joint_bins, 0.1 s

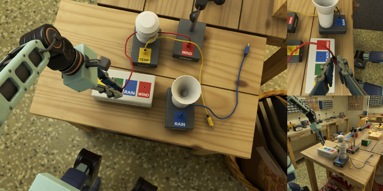R joints -71 20 -45 117 -17 59 92, 398 80 155, 8 -49 -87, -83 -52 22, 12. Torso joints 314. Base. Camera 256 -83 1025, 19 10 -98, 46 -89 0

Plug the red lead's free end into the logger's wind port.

109 131 112 139 105 113 151 0 127 128 128 128
